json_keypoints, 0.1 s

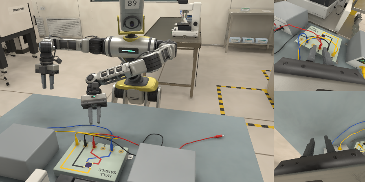R 374 -379 163, 26 0 -97, 0 100 0, 33. L 571 -31 128, 80 30 -52, 32 -94 -5, 21. Base. Camera 1294 343 684, -86 -22 -46, -24 97 -2
{"right": {"points": [343.5, -379.4, 278.9, 374.2, -406.0, 162.9, 374.3, -352.7, 162.9]}, "left": {"points": [475.2, -67.2, 191.0, 577.5, -50.3, 127.1, 564.1, -11.2, 129.4]}, "base": [0.0, 0.0, 0.000]}

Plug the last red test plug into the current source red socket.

{"right": {"points": [343.6, -379.1, 278.8, 374.2, -405.7, 162.8, 374.4, -352.4, 162.9]}, "left": {"points": [466.1, -49.0, 247.1, 560.6, -28.4, 173.1, 549.2, 10.6, 180.9]}}
